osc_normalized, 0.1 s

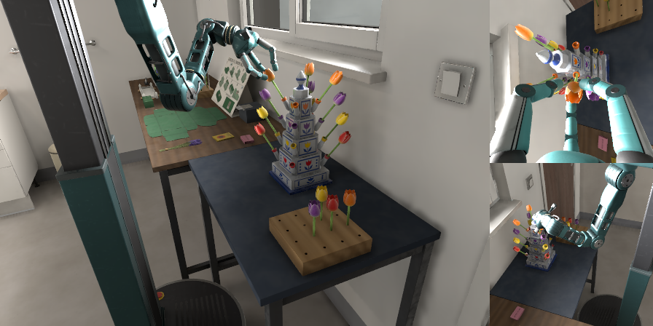R 445 139 383, 52 -40 -75, -65 38 -65, 32, tips 0 -24 153, 21 12 153, -21 12 152. Base. Camera 138 -882 608, 18 87 -46, 97 -23 -7

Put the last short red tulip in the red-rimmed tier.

[-0.024, 0.018, 0.036, 0.000, 0.000, 0.000, 0.48, 0.000, -0.008, 0.000, 0.009, 0.004, 0.000, -0.007, 0.004, 0.000, 0.000, 0.000, 0.000]
